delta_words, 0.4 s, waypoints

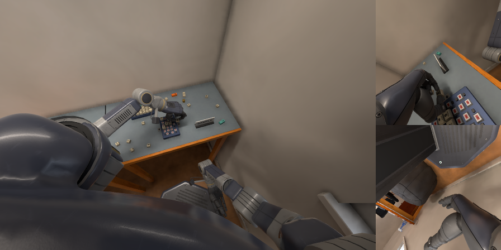R 167 782 -48, 34 -27 -90, 12 96 -24, 96, tips 15 -12 123, 21 106 124, 4 106 125, -13 107 122, -28 104 102. L -55 589 387, 6 100 2, -96 7 -26, 5, tips 18 -32 107, 18 -59 109, 7 -44 67, -10 -41 59, -21 -40 54. Base. Camera 1438, 0 86 52, 100 0 0

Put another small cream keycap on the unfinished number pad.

R right 0 tipaway 0 L left 55 down 11 near 26 tipnear 1 ccw 2 close 5t500497498i501505497m500500500r501500500l501500500 B500500500
